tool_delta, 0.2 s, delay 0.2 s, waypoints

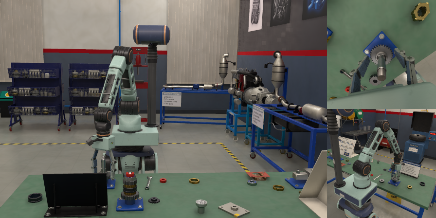R -277 565 1558, 0 100 0, -91 0 41, 88. Base. Camera 628, 0 16 99, 100 -2 0

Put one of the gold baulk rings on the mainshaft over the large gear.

R500500448500500500500 B501500500
